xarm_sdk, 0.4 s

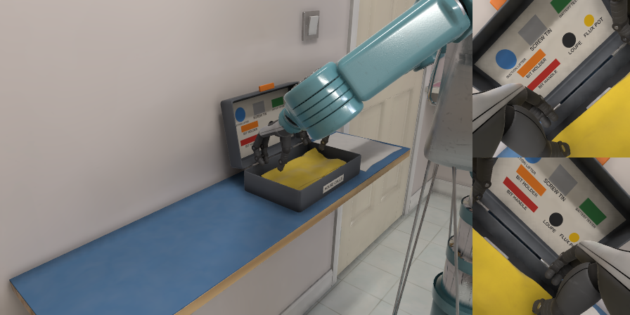R 463 34 79, 7 0 -100, 100 0 7, 36, tips 15 21 124, 21 73 125, 4 72 125. L 465 226 80, 7 0 -100, -100 1 -7, 37, tips 15 -21 125, 21 -72 126, 4 -73 125. Base. Camera -131 969 488, 65 -66 -38, -72 -69 -3
right.set_servo_cartesian([462.9, 34.0, 79.5, 176.0, 0.1, 89.7])
right.set_gripper_position(323)
right.move_thumb(15.0, 21.1, 124.4)
right.move_index(20.7, 72.7, 124.9)
right.move_middle(3.9, 72.3, 124.9)
left.set_servo_cartesian([465.1, 226.4, 79.8, -176.1, 0.1, -90.3])
left.set_gripper_position(326)
left.move_thumb(15.1, -20.8, 124.6)
left.move_index(21.3, -72.3, 125.5)
left.move_middle(4.0, -73.0, 125.3)
base.move(0.0, 0.0, 0.0)

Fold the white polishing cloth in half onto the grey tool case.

right.set_servo_cartesian([445.4, -46.7, 95.4, 177.6, 0.2, 89.4])
right.set_gripper_position(337)
right.move_thumb(15.0, 20.4, 124.4)
right.move_index(20.6, 73.6, 124.8)
right.move_middle(3.9, 73.5, 125.2)
left.set_servo_cartesian([452.7, 144.0, 98.6, -177.7, -0.2, -91.0])
left.set_gripper_position(336)
left.move_thumb(15.1, -20.2, 124.6)
left.move_index(21.3, -73.4, 125.4)
left.move_middle(4.2, -73.2, 125.5)
